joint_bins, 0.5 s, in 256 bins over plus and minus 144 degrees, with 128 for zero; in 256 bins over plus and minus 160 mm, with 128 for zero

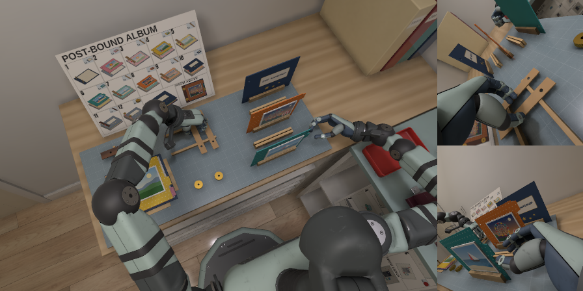R joints 90 108 68 114 -2 -46 -27, 379 -315 101, -1 99 -16, 100 2 3, 18, tips 13 24 104, 18 54 105, 3 55 106, -10 55 102. L joints 121 12 35 75 -2 -47 -79, 553 20 57, -1 -1 -100, 0 100 -1, 26, tips 12 -20 104, 20 -58 105, 6 -59 106, -8 -34 55. Torso joints 637. Base. Camera 154 119 952, 33 -15 -93, -40 -92 1

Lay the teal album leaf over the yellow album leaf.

128 128 128 129 128 129 128 58 128 128 128 128 128 128 128 128 128 128 128 128 128 128 128 128 128 128 128 81 128 128 128 128 128 128 128 128 128 128 128 128 128 128 128 128
